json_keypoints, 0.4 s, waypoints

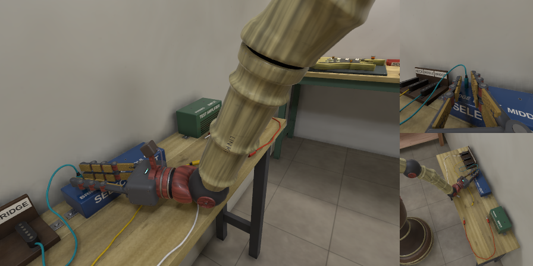R 822 -169 70, 99 15 0, 15 -99 2, 25. Base. Camera 439 109 360, 31 -84 -45, -94 -32 -6
{"arm": {"points": [703.0, -187.4, 70.3, 818.2, -147.0, 69.4, 825.0, -191.5, 70.3]}, "base": [0.0, 0.0, 0.000]}

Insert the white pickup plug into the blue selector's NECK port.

{"arm": {"points": [647.4, -233.2, 127.1, 739.2, -160.9, 91.6, 759.9, -200.8, 92.5]}}
